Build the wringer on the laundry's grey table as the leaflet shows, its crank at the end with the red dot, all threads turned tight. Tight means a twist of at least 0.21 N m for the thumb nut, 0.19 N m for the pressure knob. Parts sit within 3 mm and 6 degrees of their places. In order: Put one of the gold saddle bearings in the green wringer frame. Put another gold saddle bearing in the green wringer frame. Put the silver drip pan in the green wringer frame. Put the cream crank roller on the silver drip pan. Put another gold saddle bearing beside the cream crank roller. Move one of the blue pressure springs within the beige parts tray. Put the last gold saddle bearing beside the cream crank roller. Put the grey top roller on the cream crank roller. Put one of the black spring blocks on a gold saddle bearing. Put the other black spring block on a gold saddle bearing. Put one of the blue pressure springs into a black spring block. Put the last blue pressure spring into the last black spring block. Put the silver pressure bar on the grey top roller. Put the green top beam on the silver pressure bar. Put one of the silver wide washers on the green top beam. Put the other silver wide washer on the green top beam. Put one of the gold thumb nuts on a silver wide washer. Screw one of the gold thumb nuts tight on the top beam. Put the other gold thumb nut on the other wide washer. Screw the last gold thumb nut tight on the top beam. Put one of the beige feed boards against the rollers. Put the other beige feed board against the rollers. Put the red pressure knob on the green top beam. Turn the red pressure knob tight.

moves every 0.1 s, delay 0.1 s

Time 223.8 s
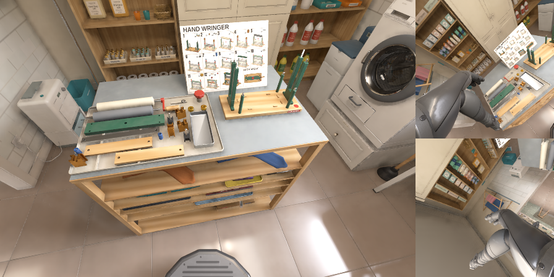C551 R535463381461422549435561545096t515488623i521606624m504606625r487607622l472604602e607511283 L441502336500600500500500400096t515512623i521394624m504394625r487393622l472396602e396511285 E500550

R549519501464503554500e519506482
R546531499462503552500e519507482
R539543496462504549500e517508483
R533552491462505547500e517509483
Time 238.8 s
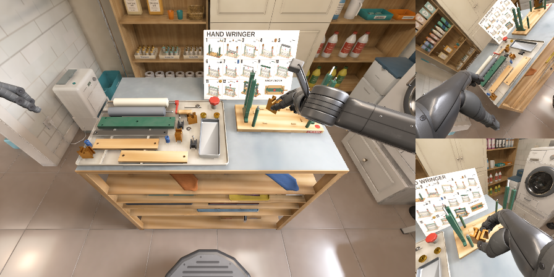C551 R561599368459577549576500565019t514527624i523561625m506561625r490543556l478542551e623565281 L400569313500600500466500406096t515512623i521394624m504394625r487393622l472396602e363553227 E500550

R550476517500520500500
R550475520500520500500
R549476522500520500500
R548477524500520500500
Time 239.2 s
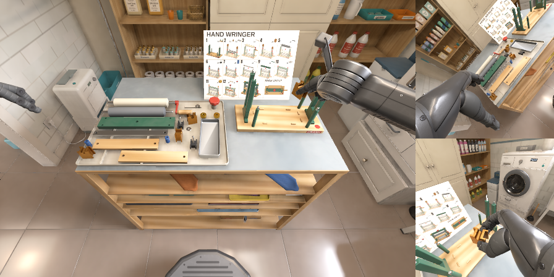C551 R581590375473577558591500541019t514527624i523561625m506561625r490543556l478542551e624561280 L400569313500600500466500406096t515512623i521394624m504394625r487393622l472396602e363553226 E500550

R547477527500520500500e491490514
R546477528500520499500e488490517
R545477530500519499500e484489521
R541481527500517500500
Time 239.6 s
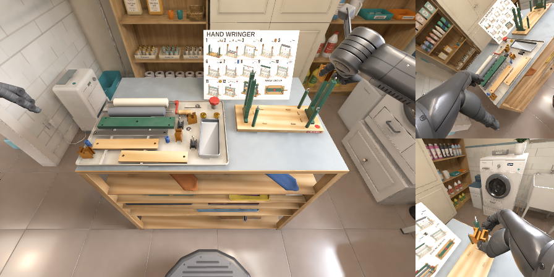C551 R600582386490577563599500516019t514527624i523561625m506561625r490543556l478542551e621558285 L400569313500600500466500406096t515512623i521394624m504394625r487393622l472396602e363553226 E500550

R534489523501514500500
R522497515501510499500
R511499507
hold
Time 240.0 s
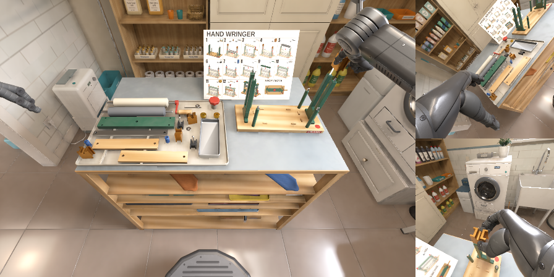C551 R612578394501577564600500498019t514527624i523561625m506561625r490543556l478542551e615555291 L400569313500600500466500406096t515512623i521394624m504394625r487393622l472396602e363553226 E500550

R500498499
hold
R500500499
R500505500500501501500
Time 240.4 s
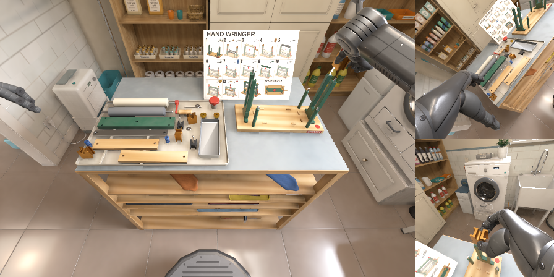C551 R612578395502577564600499498019t514527624i523561625m506561625r490543556l478542551e614555292 L400569313500600500466500406096t515512623i521394624m504394625r487393622l472396602e363553226 E500550

R500511500500502501500
R500517500500502501500
R500520499
R500517499
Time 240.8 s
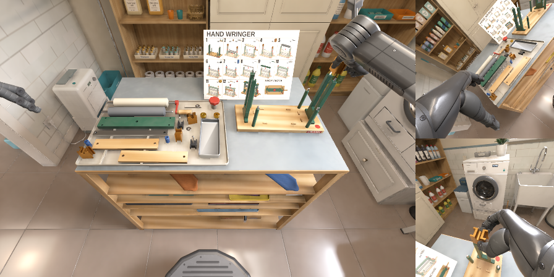C551 R612584395502577564600500496019t514527624i523561625m506561625r490543556l478542551e614557292 L400569313500600500466500406096t515512623i521394624m504394625r487393622l472396602e363553226 E500550

R500512499
R500508499t504527490i499488496m499486493
R500507499
hold
